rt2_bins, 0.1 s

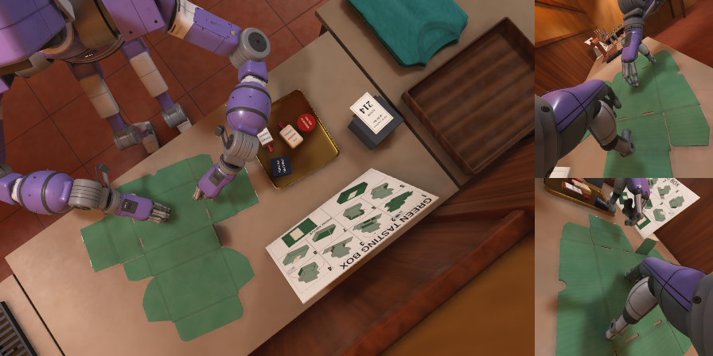R 476 -47 24, 0 0 -100, 66 75 0, 96, tips 16 -12 123, 21 106 124, 4 106 125, -13 107 122. L 513 155 71, 6 -13 -99, -34 93 -14, 29, tips 16 -17 107, 16 -77 107, 6 -43 74, -10 -40 66. Base. Camera 711 245 1179, -14 6 -99, 42 91 0

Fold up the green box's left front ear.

0 128 128 124 128 128 128 1 128 128 128 128 128 128 128 128 128 128 128 128 114 131 116 130 130 128 178 128 128 128 128 128 128 128 128 128 128 128 128 128 128 128
